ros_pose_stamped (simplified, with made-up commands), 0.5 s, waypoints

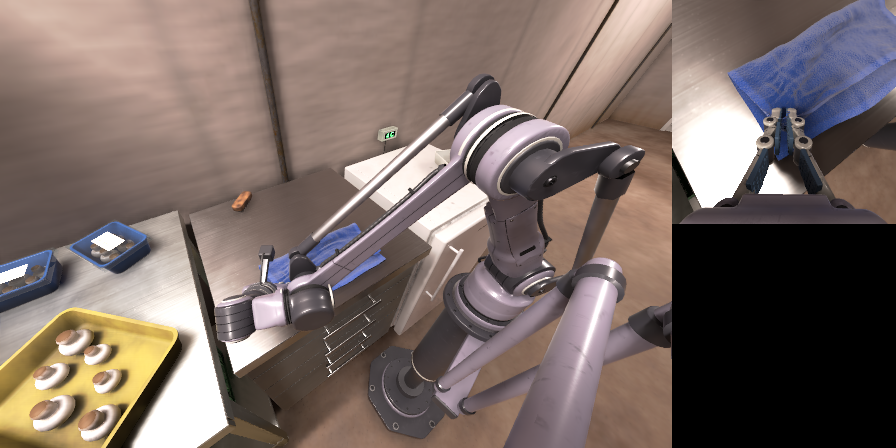R 352 313 39, 43 -48 -76, -73 -68 1, 5. Camera 59 422 521, 52 -51 -69, -70 -72 0
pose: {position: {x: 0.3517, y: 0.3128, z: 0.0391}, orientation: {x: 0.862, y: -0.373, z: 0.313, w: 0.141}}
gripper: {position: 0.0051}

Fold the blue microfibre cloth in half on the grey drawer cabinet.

pose: {position: {x: 0.3519, y: 0.3132, z: 0.0391}, orientation: {x: 0.862, y: -0.373, z: 0.312, w: 0.141}}
gripper: {position: 0.0452}
